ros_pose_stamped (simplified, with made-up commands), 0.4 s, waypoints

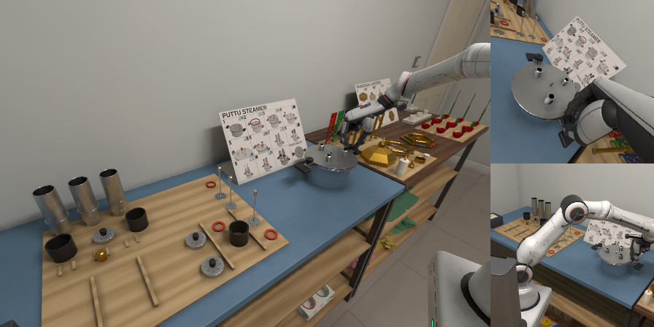R 496 -502 132, 0 1 -100, 98 18 0, 15, tips 21 47 176, 34 83 178, 8 84 178, -14 58 84, -30 58 77. Base. Camera 383 532 571, 46 -73 -50, -84 -54 2
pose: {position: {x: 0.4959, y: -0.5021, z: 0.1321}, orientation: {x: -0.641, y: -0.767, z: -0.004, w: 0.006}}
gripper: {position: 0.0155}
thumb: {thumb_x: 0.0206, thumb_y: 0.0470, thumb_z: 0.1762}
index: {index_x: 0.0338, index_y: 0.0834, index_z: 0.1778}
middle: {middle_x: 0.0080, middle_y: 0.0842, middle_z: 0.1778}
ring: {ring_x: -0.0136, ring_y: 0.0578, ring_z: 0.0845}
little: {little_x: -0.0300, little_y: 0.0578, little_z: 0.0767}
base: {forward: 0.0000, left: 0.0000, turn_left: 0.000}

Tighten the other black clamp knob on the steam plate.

pose: {position: {x: 0.4944, y: -0.5016, z: 0.1323}, orientation: {x: -0.831, y: -0.557, z: 0.001, w: 0.000}}
gripper: {position: 0.0015}
thumb: {thumb_x: 0.0256, thumb_y: 0.0828, thumb_z: 0.1623}
index: {index_x: 0.0306, index_y: 0.0660, index_z: 0.1714}
middle: {middle_x: 0.0081, middle_y: 0.0663, middle_z: 0.1698}
ring: {ring_x: -0.0144, ring_y: 0.0596, ring_z: 0.0803}
little: {little_x: -0.0304, little_y: 0.0592, little_z: 0.0728}
